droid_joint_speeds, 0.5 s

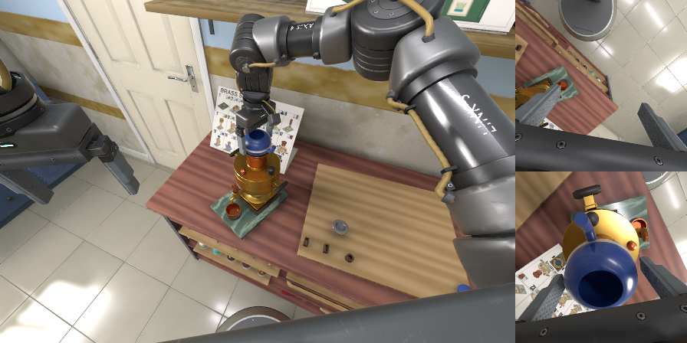R joints 110 1 -119 71 -70 28 123, 602 -71 1114, 0 0 -100, -60 80 0, 105. L joints 142 36 -95 139 -72 47 -162, 325 208 1301, 0 0 -100, 0 100 0, 110. Torso joints 848. Camera 127 -10 1540, 64 -9 -77, -13 -99 0

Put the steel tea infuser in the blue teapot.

[0.15, 0.01, 0.04, -0.01, -0.12, 0.13, -0.06, 0.05, 0.00, 0.00, 0.00, 0.00, 0.00, 0.00, 0.00, 0.00, 0.000]
